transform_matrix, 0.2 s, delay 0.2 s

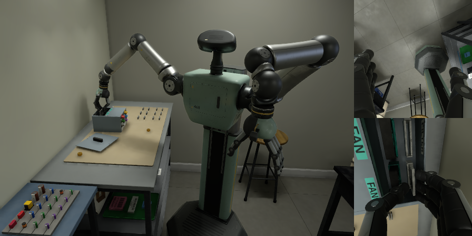R 133 -822 139, 11 -16 -98, 55 -81 19, 9, tips 0 -15 146, 23 12 147, 0 12 146, -23 10 147. L 495 341 330, 0 0 -100, 0 -100 0, 126, tips 0 76 145, 23 -74 147, 0 -74 147, -23 -74 147. Base. Camera 1139 472 718, -77 -50 -39, -55 83 2
right matrix: 0.828 0.550 0.107 0.133 0.560 -0.813 -0.157 -0.822 0.001 0.191 -0.982 0.139; gripper: 0.009; thumb: 0.000 -0.015 0.146; index: 0.023 0.012 0.147; middle: 0.000 0.012 0.146; ring: -0.023 0.010 0.147
left matrix: 1.000 0.000 -0.002 0.495 0.000 -1.000 0.001 0.341 -0.002 -0.001 -1.000 0.330; gripper: 0.126; thumb: 0.000 0.076 0.145; index: 0.023 -0.074 0.147; middle: 0.000 -0.074 0.147; ring: -0.023 -0.074 0.147
base: 0.000 0.000 0.000

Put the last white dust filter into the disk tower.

right matrix: 0.828 0.550 0.108 0.133 0.560 -0.813 -0.158 -0.822 0.001 0.191 -0.982 0.153; gripper: 0.011; thumb: 0.000 -0.015 0.145; index: 0.023 0.013 0.147; middle: 0.000 0.013 0.146; ring: -0.023 0.013 0.147
left matrix: 1.000 0.000 -0.002 0.495 0.000 -1.000 0.000 0.341 -0.002 0.000 -1.000 0.330
